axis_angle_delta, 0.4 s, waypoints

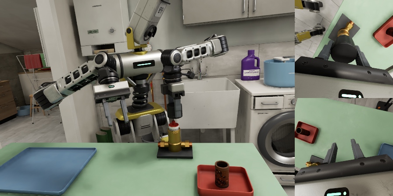R 495 -247 221, 55 -2 -84, -5 -100 0, 40. L 418 -6 177, -1 1 -100, 99 -16 -1, 59. Base. Camera 1081 -359 443, -91 33 -26, 37 92 -9

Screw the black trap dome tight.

right position: 0.4 -0.9 0.0; rotation: 0.00 0.00 -1.00 1.5
left position: -0.2 -0.7 -0.4; rotation: -0.86 -0.28 -0.42 0.2; gripper: 4.8
base: 0.0 0.0 0.0
